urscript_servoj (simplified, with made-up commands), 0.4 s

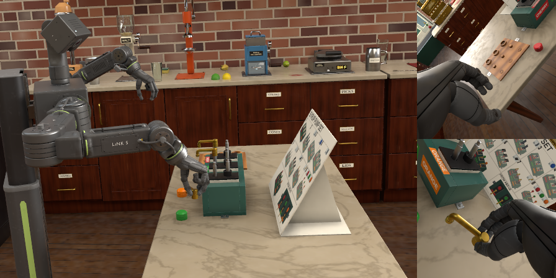R joints 93 112 -93 114 93 -53 -8, 368 -500 924, -1 -1 -100, 99 14 -1, 11, tips 13 26 104, 20 50 106, 5 49 105, -8 35 47, -18 35 43. L joints 149 95 -121 125 101 -78 3, 391 332 1052, 1 0 -100, -85 52 0, 33, tips 12 -17 105, 20 -62 105, 5 -62 105, -8 -34 55, -18 -33 50. Torso joints 649. Base. Camera 19 -1919 1448, 26 93 -25, 96 -28 -5
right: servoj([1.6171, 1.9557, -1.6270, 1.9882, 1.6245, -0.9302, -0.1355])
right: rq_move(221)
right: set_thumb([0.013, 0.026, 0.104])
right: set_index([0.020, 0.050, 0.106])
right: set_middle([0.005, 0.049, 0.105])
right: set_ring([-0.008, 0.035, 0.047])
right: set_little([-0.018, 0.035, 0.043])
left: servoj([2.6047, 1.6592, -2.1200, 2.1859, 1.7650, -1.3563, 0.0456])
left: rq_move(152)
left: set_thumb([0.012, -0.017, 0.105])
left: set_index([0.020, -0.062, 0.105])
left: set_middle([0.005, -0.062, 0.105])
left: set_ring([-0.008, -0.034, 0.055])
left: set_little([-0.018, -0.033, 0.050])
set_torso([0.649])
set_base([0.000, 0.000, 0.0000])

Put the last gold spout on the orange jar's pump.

right: servoj([1.6563, 1.6837, -1.5710, 1.8749, 1.9230, -1.0975, -0.5737])
right: rq_move(255)
right: set_thumb([0.014, 0.038, 0.101])
right: set_index([0.019, 0.044, 0.104])
right: set_middle([0.005, 0.043, 0.102])
right: set_ring([-0.008, 0.035, 0.048])
left: rq_move(153)
left: set_ring([-0.009, -0.034, 0.055])
left: set_little([-0.017, -0.033, 0.049])
